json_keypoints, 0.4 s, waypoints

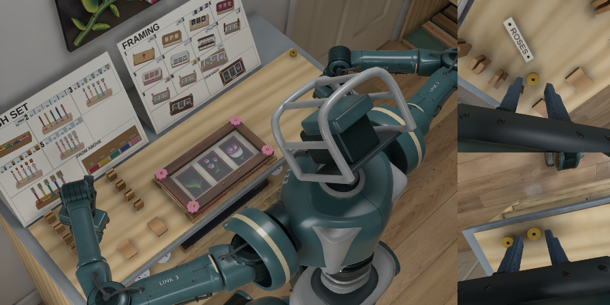R 325 -355 48, -1 0 -100, 0 100 0, 38. L 438 414 58, 0 -1 -100, -87 -49 1, 38. Base. Camera -326 693 1588, 39 -39 -83, -67 -74 3
{"right": {"points": [325.6, -356.1, 168.5, 324.9, -384.5, 48.3, 324.7, -326.5, 48.6]}, "left": {"points": [438.3, 415.1, 178.2, 412.7, 400.0, 58.4, 463.2, 428.7, 58.1]}, "base": [0.0, 0.0, 0.000]}

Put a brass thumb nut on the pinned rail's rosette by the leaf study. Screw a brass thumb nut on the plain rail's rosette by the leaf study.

{"right": {"points": [325.8, -356.0, 144.1, 325.9, -384.4, 24.0, 325.7, -326.4, 24.3]}, "left": {"points": [436.8, 415.7, 145.3, 412.3, 401.5, 25.2, 462.5, 430.6, 25.5]}, "base": [0.0, 0.1, 0.000]}
